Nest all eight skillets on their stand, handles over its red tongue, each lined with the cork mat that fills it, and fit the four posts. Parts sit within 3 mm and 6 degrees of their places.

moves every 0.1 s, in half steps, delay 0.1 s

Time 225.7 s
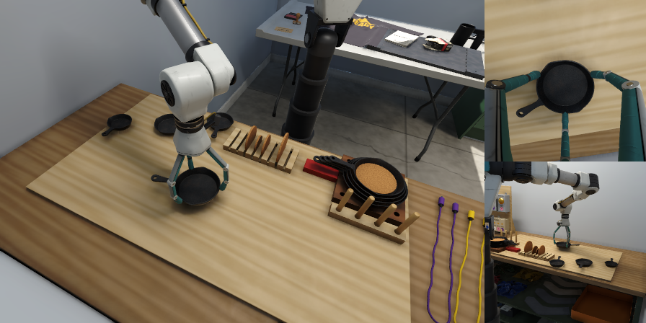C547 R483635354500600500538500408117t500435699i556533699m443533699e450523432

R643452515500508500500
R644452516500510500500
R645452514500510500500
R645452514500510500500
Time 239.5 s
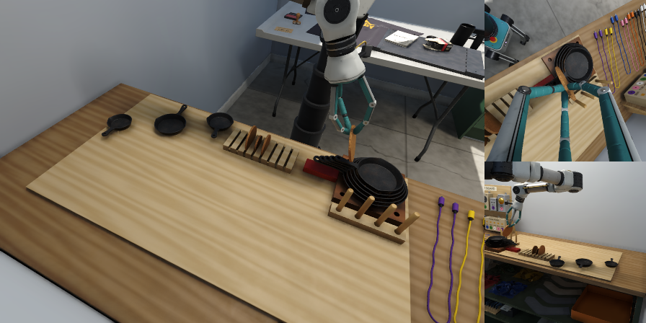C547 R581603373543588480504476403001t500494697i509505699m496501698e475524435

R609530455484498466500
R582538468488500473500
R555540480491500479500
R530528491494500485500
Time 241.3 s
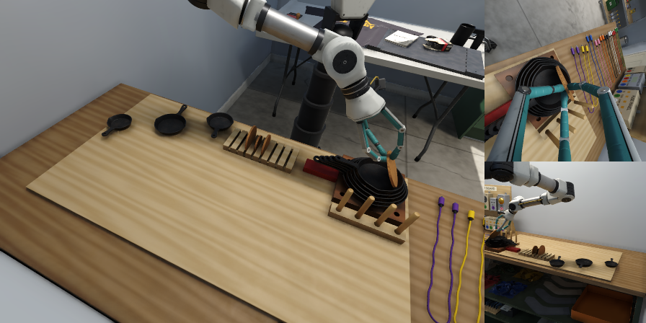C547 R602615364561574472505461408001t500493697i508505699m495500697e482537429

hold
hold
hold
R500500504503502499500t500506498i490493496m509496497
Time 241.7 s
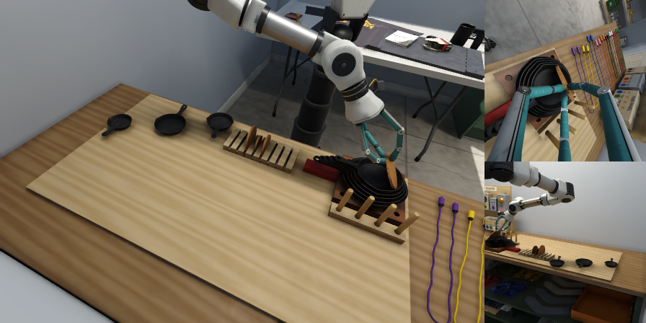C547 R602615364561574472505461408001t500493697i508505699m495500697e482537429

R497502505505504498500t500501500i500500501m500500501
R494504506506508497500t500499500i501500500m499500500
R492508507508510498500t500498499i501500499m499501499
R488516509506510497500t500498499i501500499m498501499
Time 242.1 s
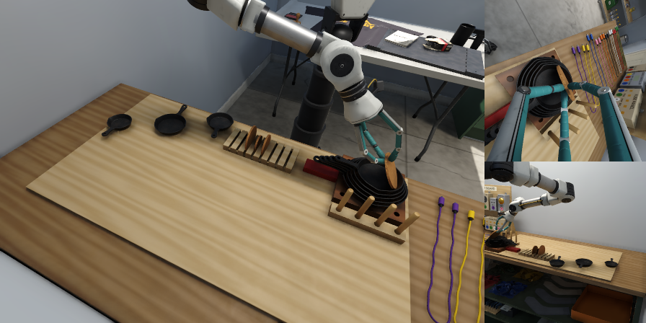C547 R601616365561574472501464407006t500491698i511506700m494501698e482537430

R483524511505508498500t500498500i502501500
R479532513t500497501i503502500m497502501
R479538513m498502500
R482538513t500497501m496504501
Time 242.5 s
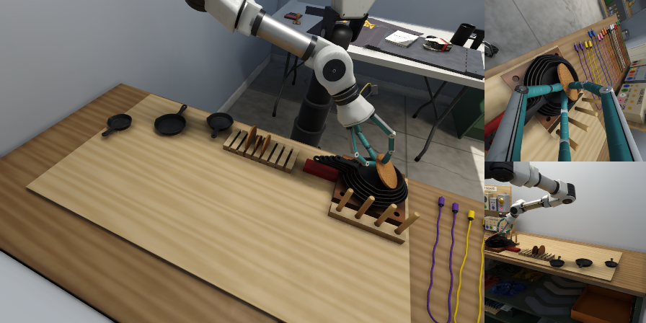C547 R597622366560575472498466406013t500488698i514508700m491503698e480539433

R483534511t500497501m496504501
R479516513t500497501m496504501
R472496517t500498501m498502501
R471466518
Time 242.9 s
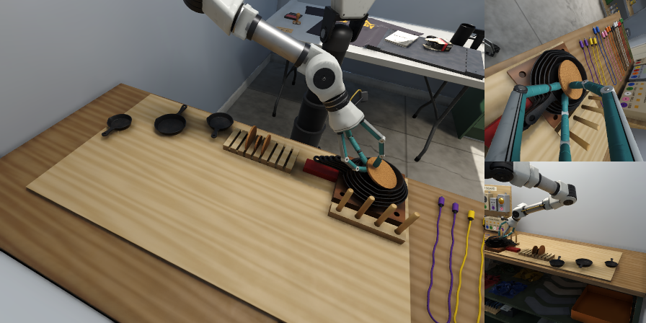C547 R593625368560575472498466406019t500484699i514508700m486507699e478539435

R475442516t500499500m499501501e470454522
R480432512
R487438511
R492458510
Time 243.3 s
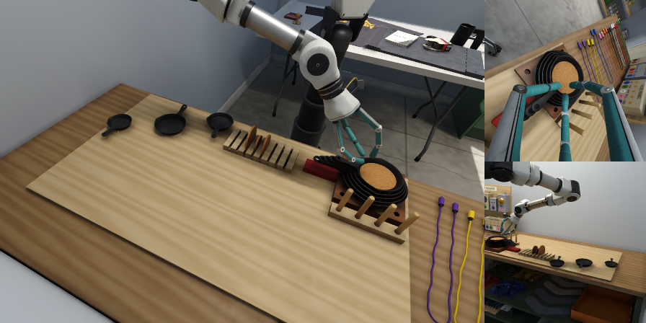C547 R590616369560575472498466406020t500484699i514508700m486508700e474533438

hold
hold
hold
hold
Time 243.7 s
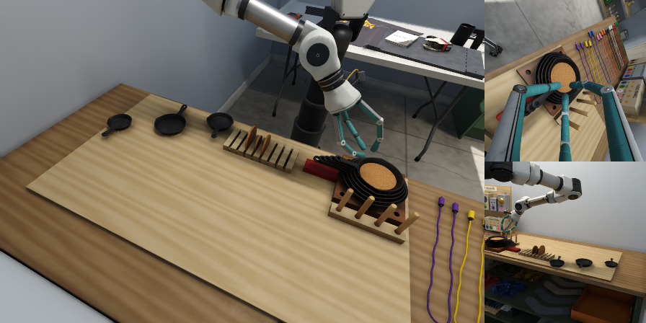C547 R589613370560575472498466406020t500484699i514508700m486508700e473532439

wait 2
R483498509501506503500t500494500i505503500m495503500
R463498518503512504500t500489500i510505500m490506500
R430500535504520509500t500485500i514508500m487508500
R404500545505528512500t500484500i515508500m486508500
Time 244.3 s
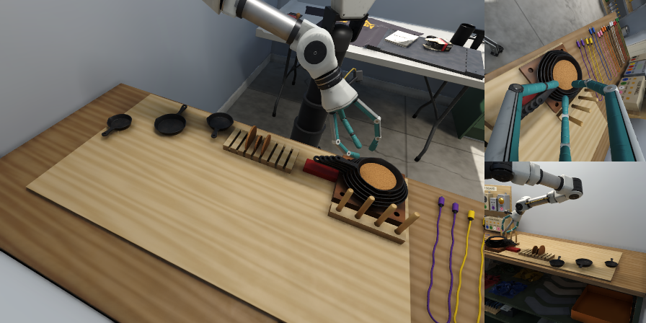C547 R584614372557576470493468406042t500472699i524514700m476514700e470530443

R387502552507534516500t500483500i515509500m485508500
R378502556510538515500t500483500i515509500m485509500
R375502556512538516500t500483500i515509500m485509500
R373502555512538516500t500484500i515508500m485509500
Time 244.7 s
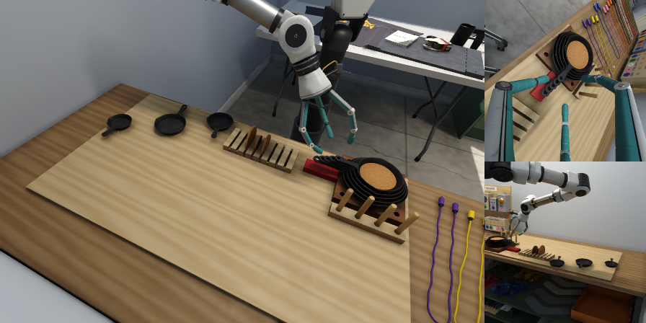C547 R561615381542583463475471407093t500446699i546527700m454526700e463524457

R373502555512538516500t500484500i515508500m485509500
R374504554513538514500t500485500i514508499m486508499
R374504554514538512500t500490500
R374504554516538513500i504503500
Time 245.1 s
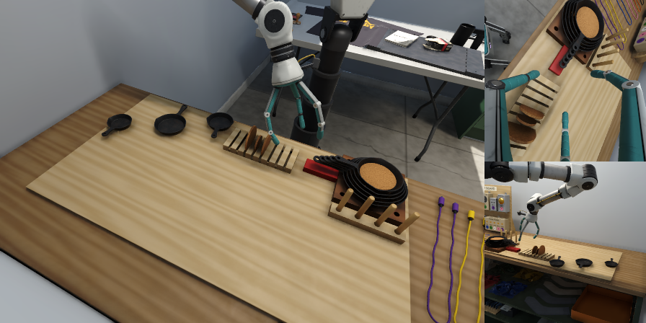C547 R539616389528588462458476413129t500429700i561535699m439535699e458515470

R372502553517540511500e487446582
R372502553517540511500
R372502553517540510500
R372504553517538510500
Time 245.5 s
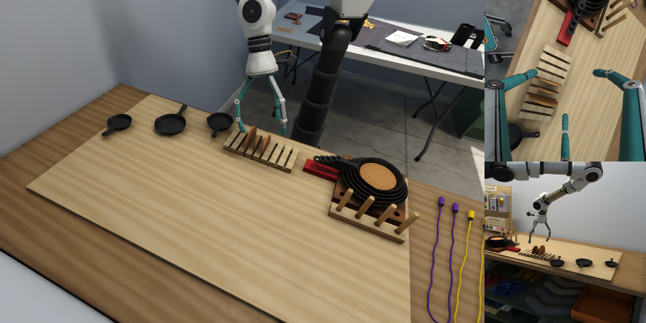C547 R520617396516592465443480421130t500428700i562536700m438536699e456506483

R371504552518538508500
R371504552518538505500
R371504552518538505500e506460556
R369504551518540505500e507466550
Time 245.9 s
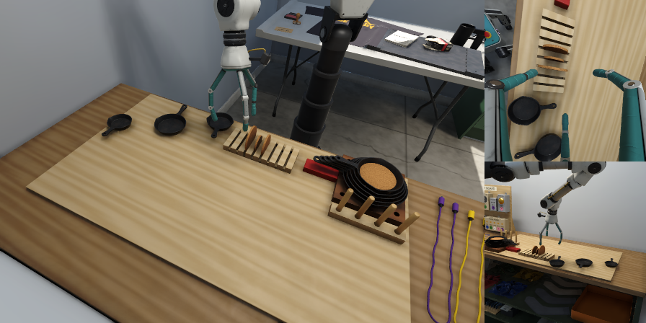C547 R498618405506596472427485433130t500428700i562536700m438536699e457498493

R370502549519538503500e507470541
R369504551520540502500e508470532
R370506549520538502500e506476522
R370508549521538500500e504484514
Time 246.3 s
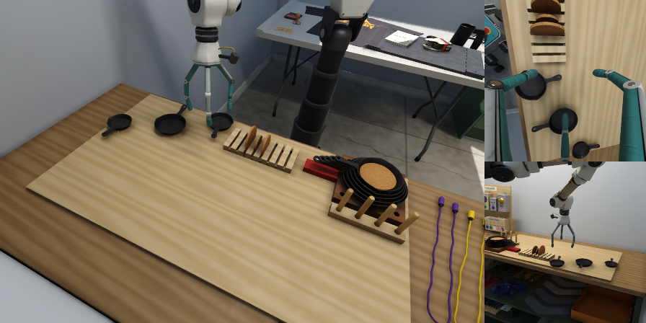C547 R476620414500598481414491449130t500428700i562536700m438536699e458493499

R370514549519538499500
R371522547520540497500
R379536545520538497500
R391550540518536496500
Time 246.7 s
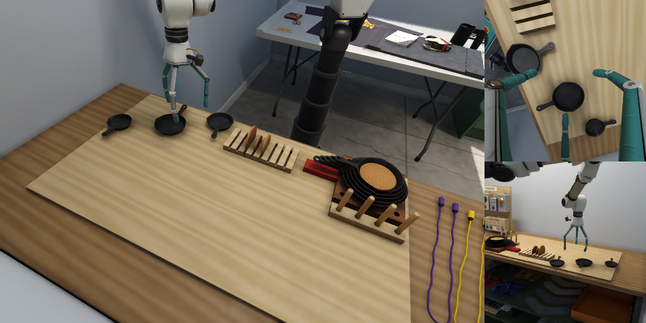C547 R454623422499600492405497468130t500428700i562536700m438536699e458492500

R423558528515530497500
R452558517510524499500
R480540507507514499500
R494520503
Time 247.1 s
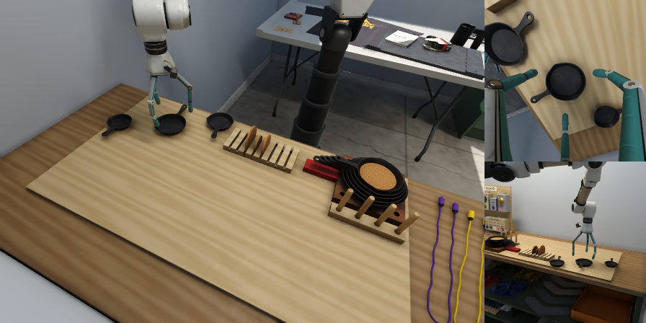C547 R444633426501600499402501482130t500428700i562536700m438536699e457496494

hold
hold
hold
hold
hold
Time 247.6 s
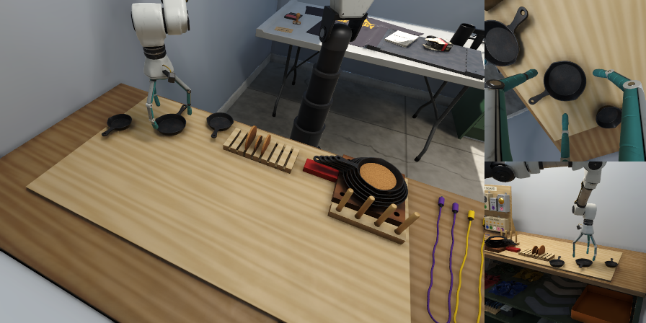C547 R444634426500600500401500483130t500428700i562536700m438536699e457497493

hold
R503508502
R506522501499498502500
R506536501
R504542500
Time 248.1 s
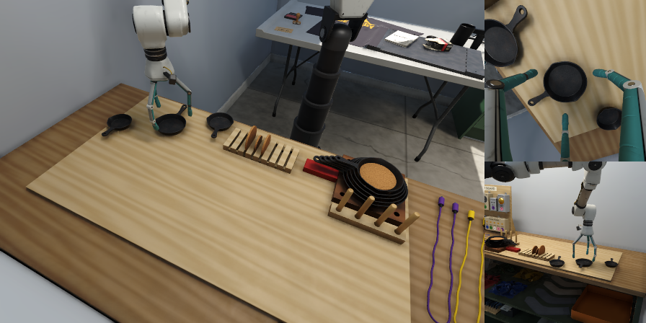C547 R444637426500600500402500482130t500428700i562536700m438536699e457498491

R503538499
R502532501
R503520502
hold
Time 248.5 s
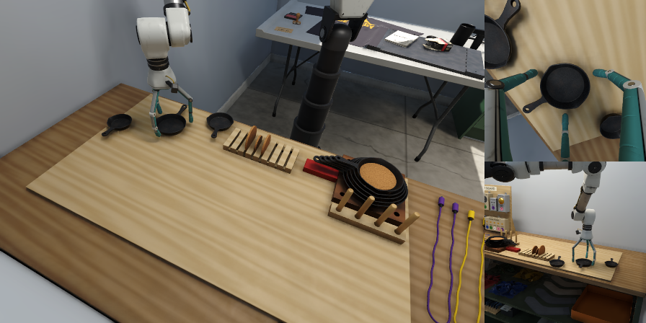C547 R444643426500600500402500482130t500428700i562536700m438536699e457501488

hold
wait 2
Rt500506500i496497500m506497500
Rt500511500i491494500m511494500
Rt500512500i490494500m511493500
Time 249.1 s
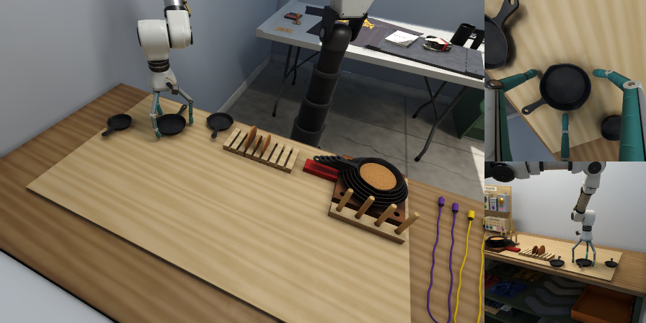C547 R444643426500600500402500482118t500435700i557533700m444532699e457501487

Rt500511500i490494500m505497500
Rt500505500i496498500m505497500
Rt500502500i496498500m505497500
Rt500506500i491494500m511493500
Rt500511500i486491500m516491500
R502488501
R502470501e500496516
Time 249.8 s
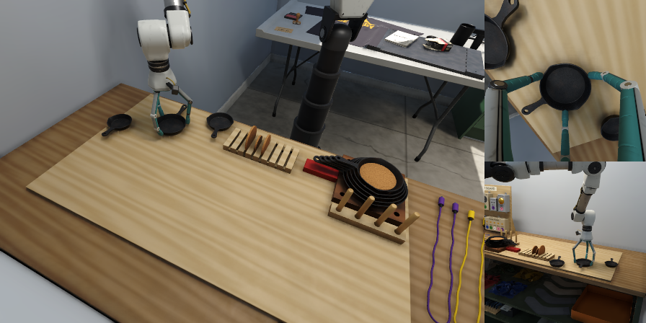C547 R444643426500600500402500482104t500442700i552529700m450529699e457501487

R507440499500494500500i486493500
R517406498500484500500m514492499
R538388489500474500500
R567386478500470500500
